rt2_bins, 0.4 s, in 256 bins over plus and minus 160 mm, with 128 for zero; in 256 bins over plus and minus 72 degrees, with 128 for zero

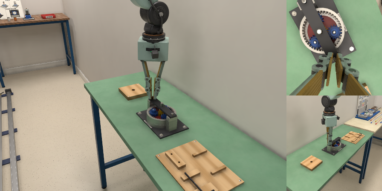R 826 -154 101, 0 0 -100, -74 67 0, 8. Base. Camera 256 -855 575, 52 71 -47, 80 -59 0

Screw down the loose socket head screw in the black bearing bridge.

0 128 128 128 128 128 65 244 128 128 128
